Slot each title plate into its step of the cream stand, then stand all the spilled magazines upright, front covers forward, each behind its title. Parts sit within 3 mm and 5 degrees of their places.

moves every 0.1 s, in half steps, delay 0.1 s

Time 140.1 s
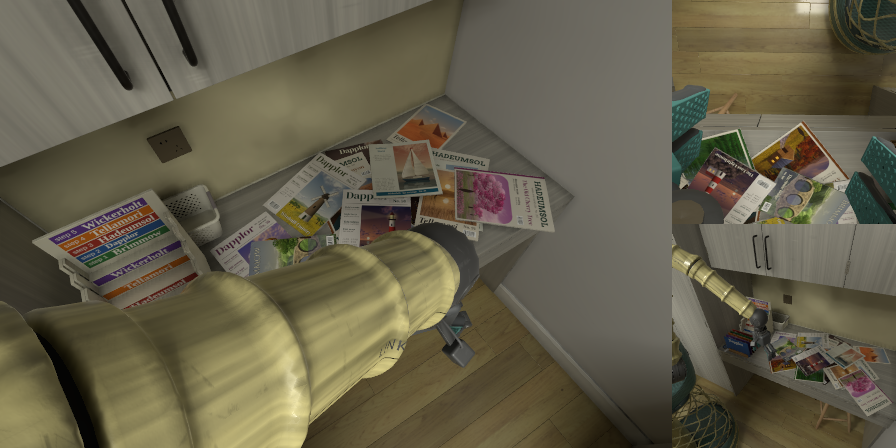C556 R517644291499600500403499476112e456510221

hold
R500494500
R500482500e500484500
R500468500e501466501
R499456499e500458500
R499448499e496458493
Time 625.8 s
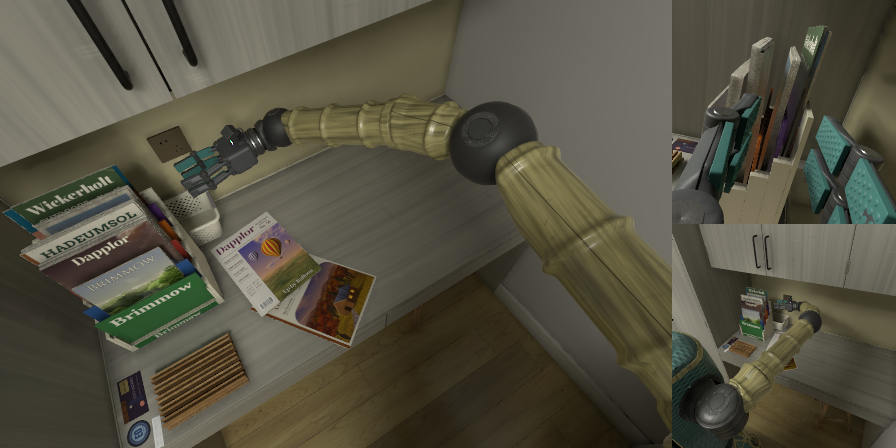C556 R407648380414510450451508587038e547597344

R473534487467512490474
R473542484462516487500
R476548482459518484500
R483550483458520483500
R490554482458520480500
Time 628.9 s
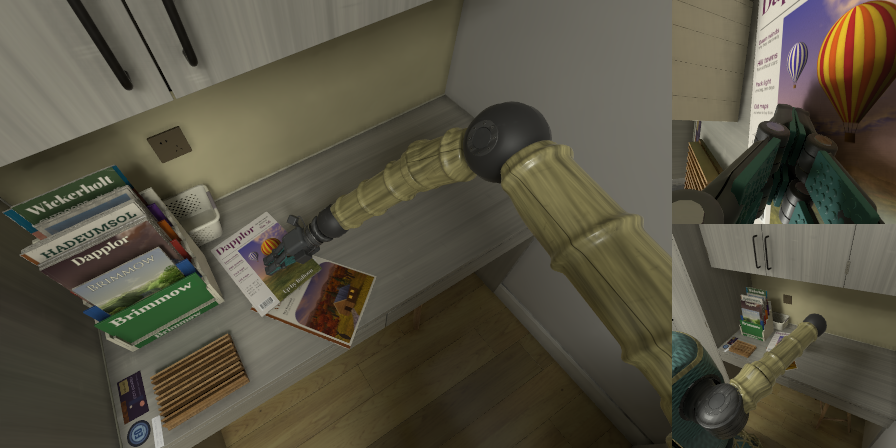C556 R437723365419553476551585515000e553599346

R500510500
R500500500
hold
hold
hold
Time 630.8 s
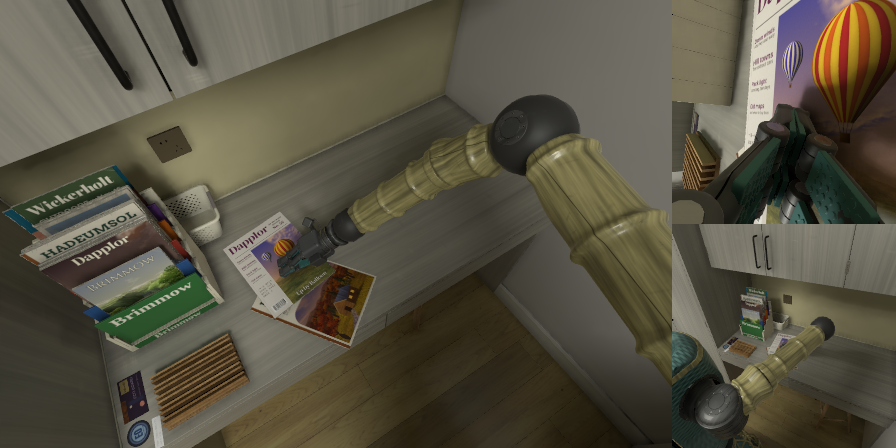C556 R448724363418552479551585513000e564599349

R545506492500502497500
R545506492501504499500
R547506493
R548508492499502499500
R545506492499502499500
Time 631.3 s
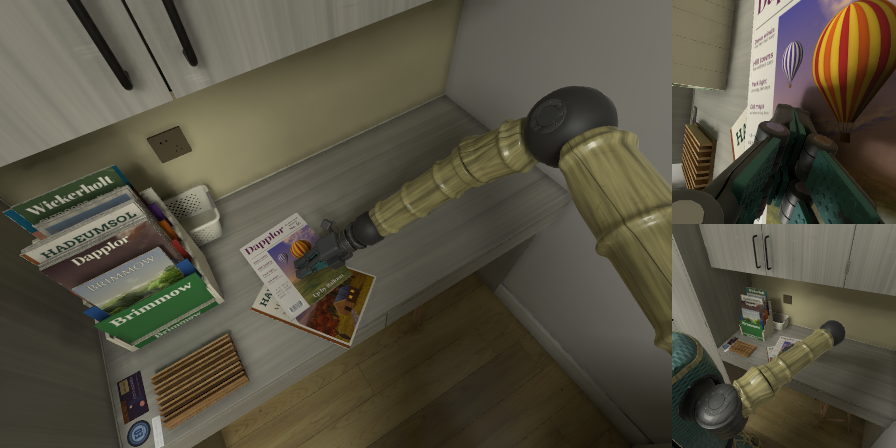C556 R460724361417552481551585512000e577598351

R541506493501502499500
R535506493
R523506494
hold
R501506499500500497500
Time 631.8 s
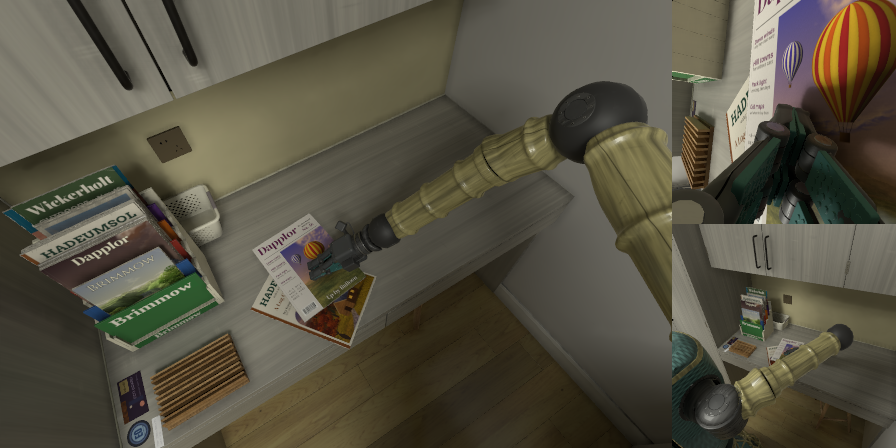C556 R468724360417552482551585511000e586598352

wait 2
R501508499
R501512499
R501510499
R501508499
R514508497499502499500
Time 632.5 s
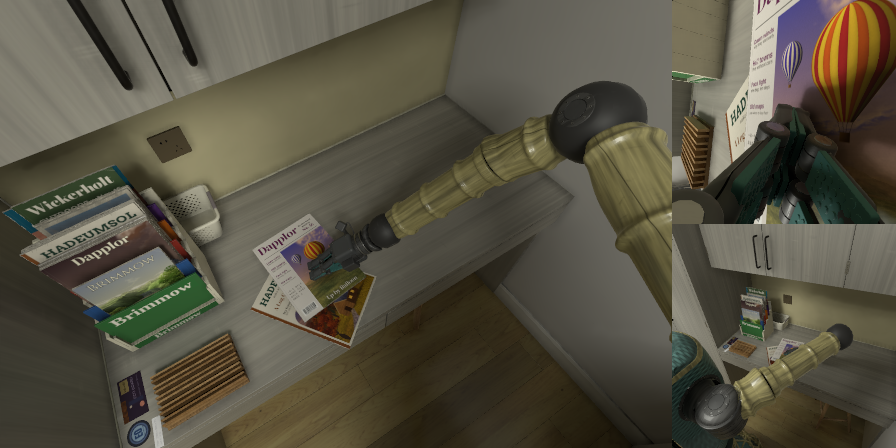C556 R468724360417553482551585511000e586597352

R534506494
R547506493501504499500
R550506490
R551506492500502497500
R550506493500502497500
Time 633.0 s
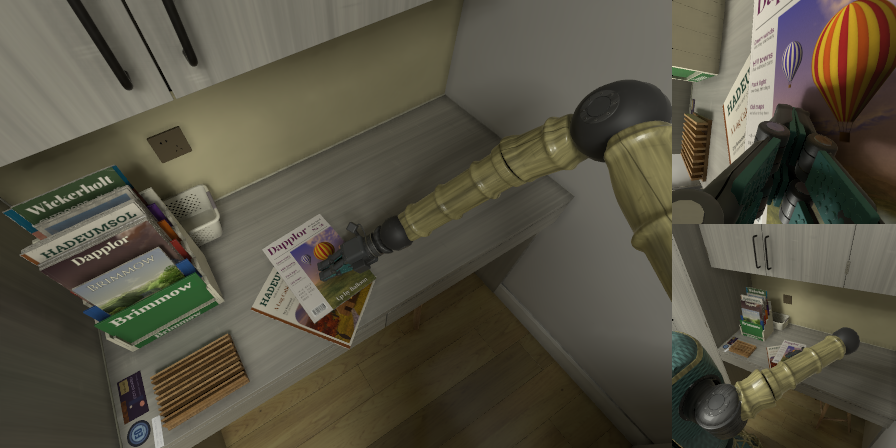C556 R476724359416552484551585510000e595598352

R548506492500504500500
R551506492500504500500
R552506490
R551506492500502497500
R548506492500504497500
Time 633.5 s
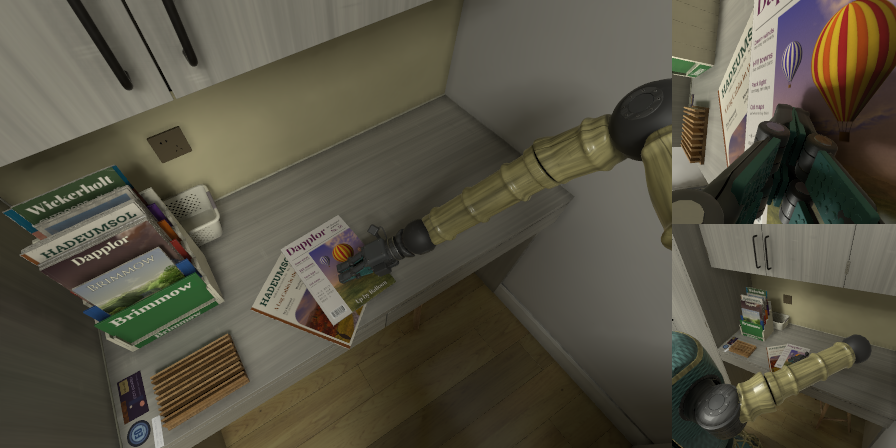C556 R490724357416552487552585508000e609597351

R550506493
R551506492501502499500
R551506492501502499500
R550506490499504499500
R550506490
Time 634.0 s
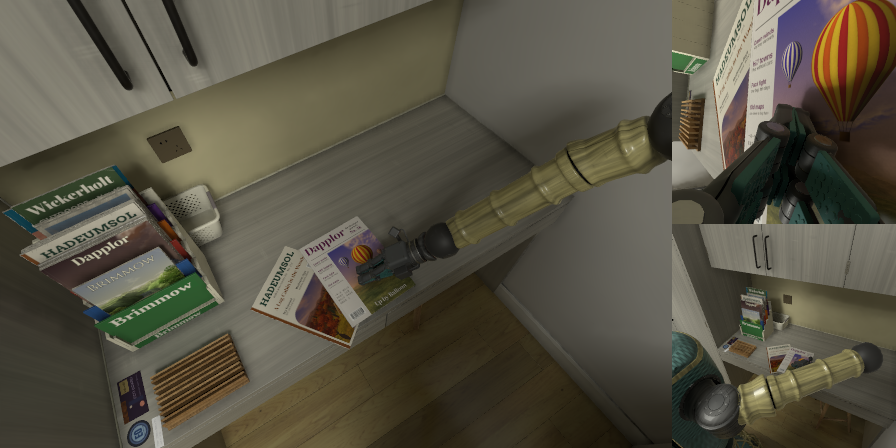C556 R502724355416552489552585507000e622597349

R551506492500502497500
R550506493501502499500
R550506493501504499500
R551506492
R551504492499502499500
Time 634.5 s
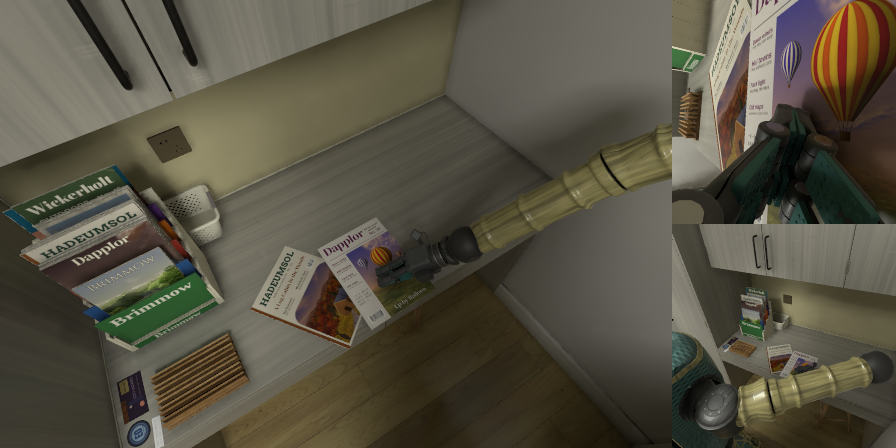C556 R515724353415552492552585505000e635597345

R548504492499502499500
R548504492501504499500
R548504492501504499500
R544504493
R535504493
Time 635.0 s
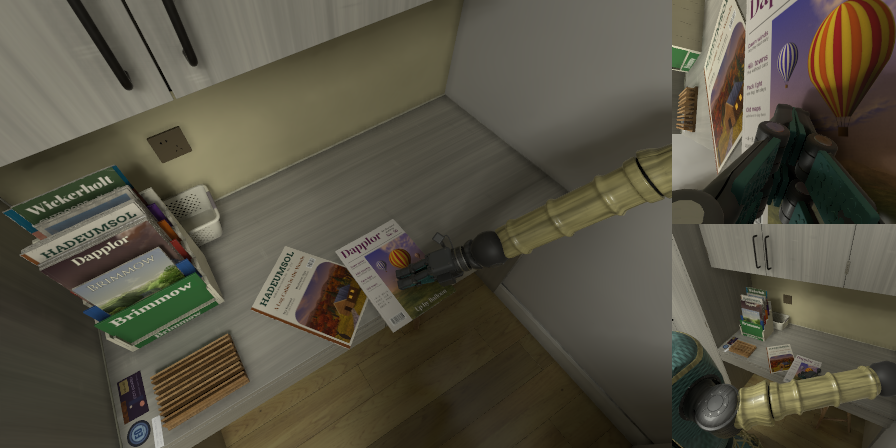C556 R529724351415553495553585503000e646596341

R523504494
R510504496500502500500
hold
R501504499500500497500
hold
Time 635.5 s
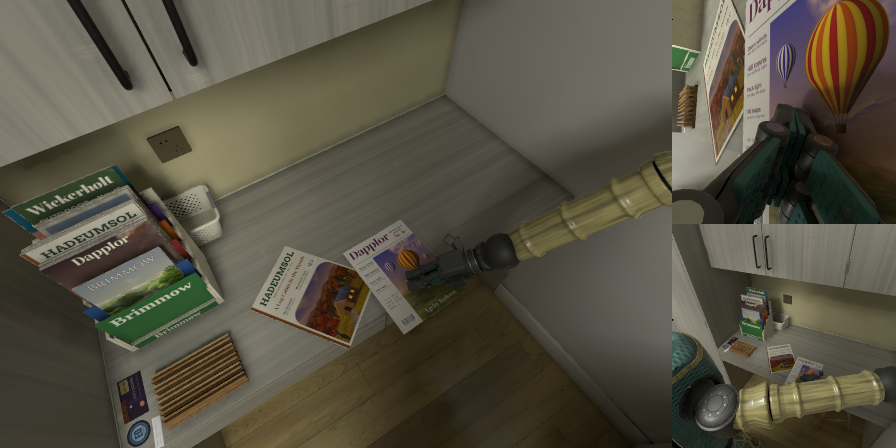C556 R534724350415552496552585503000e651596339

R500502500
R503488500500500500500
R504466499500500500540
R525458494501502507540
R555464490501506513540
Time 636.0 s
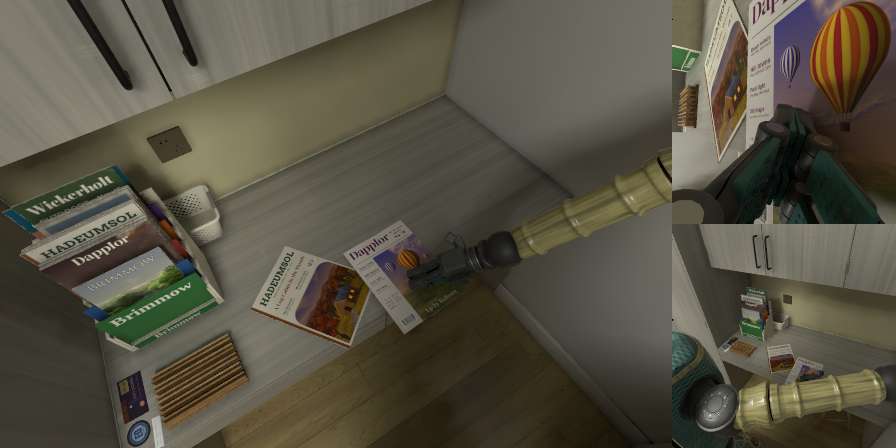C556 R535721351415553496553585502000e651592338

R586480487500508520537
R602492486500510525500
R607500483501510527500
R607500483501510527500
R599508483500510528500
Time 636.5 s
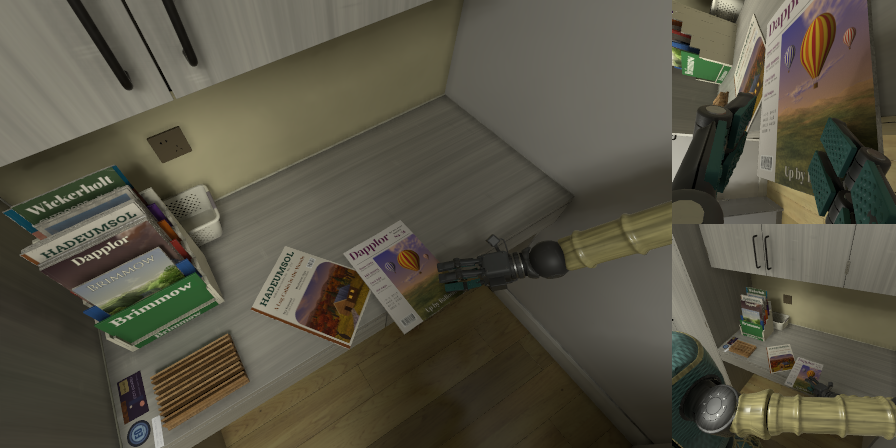C556 R557716347407536503536593500056e676596323

R589522484500510531500
R561536490501506533500
R528546497501502530500e443550551
R500548500503500525500e419546569
R472534500503500517500e426546557
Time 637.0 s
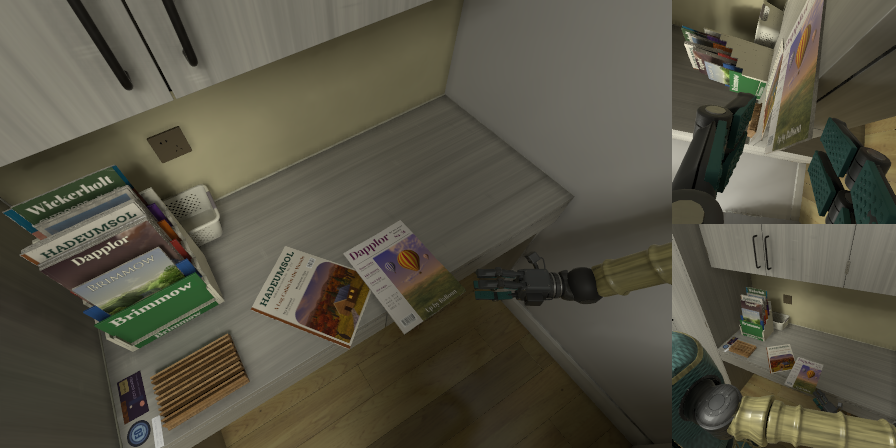C556 R577723345401509510509600499056e680608319

R452518500501500510500
R443506503
R446504506
R458500506
R469500503
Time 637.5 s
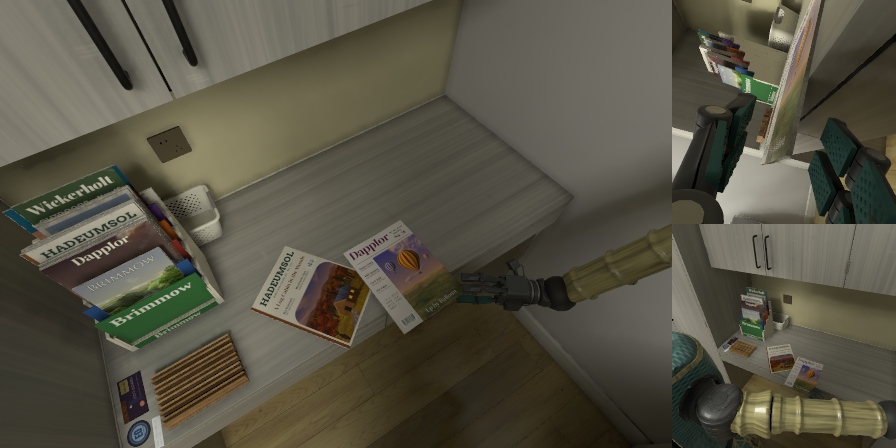C556 R566728346401500510500600500056e666616329

R483498500
hold
hold
R500500500500500500460
R500500500500500500460
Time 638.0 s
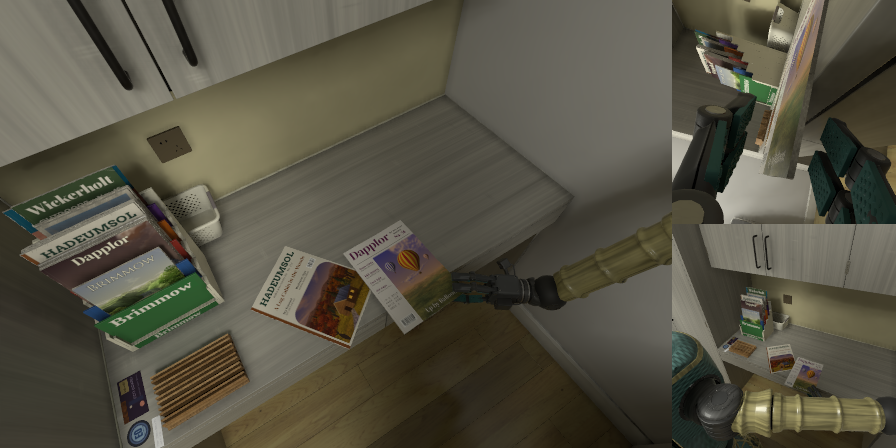C556 R562728346401500510500600500056e664616331

R499500499500500500460
R499500499500500500462
hold
hold
hold
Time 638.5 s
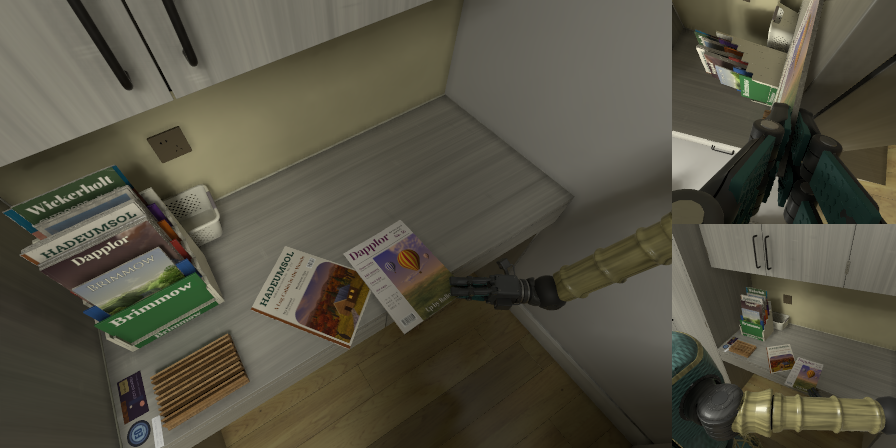C556 R562728346401500510500600500003e663616331

hold
R500474500503502506500
R499450499506502511500
R493434493507506516500
R487434484507514518500
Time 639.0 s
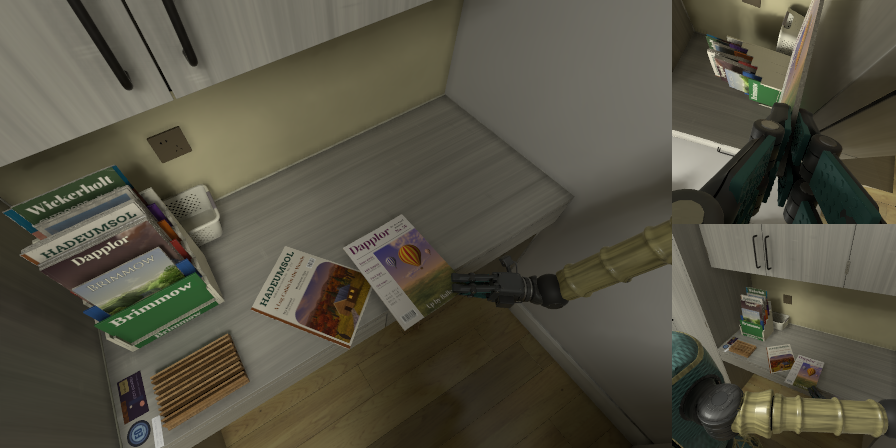C556 R562721346401496512496600502003e666614329

R477456472506528514500
R467482459503540508500
R462496450501546504500
R459498450501546501500
R459500450501546501500
